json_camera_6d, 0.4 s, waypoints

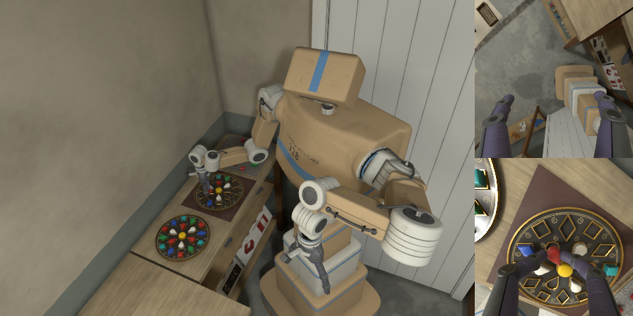R -142 159 1651, 13 74 66, -2 -66 75, 18, tips 0 -18 145, 0 17 146. L 200 314 961, 12 74 66, -52 -52 68, 126, tips 0 75 146, 0 -74 147. Base. Camera 2001, -12 -74 -66
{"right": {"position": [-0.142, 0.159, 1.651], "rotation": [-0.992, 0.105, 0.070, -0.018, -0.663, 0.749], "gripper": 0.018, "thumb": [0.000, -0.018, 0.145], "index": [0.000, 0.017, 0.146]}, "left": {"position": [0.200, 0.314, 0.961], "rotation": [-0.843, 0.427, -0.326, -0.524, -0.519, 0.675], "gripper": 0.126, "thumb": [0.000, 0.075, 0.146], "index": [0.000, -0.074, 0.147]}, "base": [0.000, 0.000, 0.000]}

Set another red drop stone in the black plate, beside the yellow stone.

{"right": {"position": [-0.140, 0.166, 1.655], "rotation": [-0.993, 0.104, 0.064, -0.020, -0.661, 0.750], "gripper": 0.003, "thumb": [0.000, -0.008, 0.142], "index": [0.000, 0.002, 0.141]}, "left": {"position": [0.201, 0.314, 0.961], "rotation": [-0.843, 0.427, -0.327, -0.524, -0.519, 0.675], "gripper": 0.126, "thumb": [0.000, 0.075, 0.146], "index": [0.000, -0.074, 0.147]}, "base": [0.000, 0.000, 0.000]}
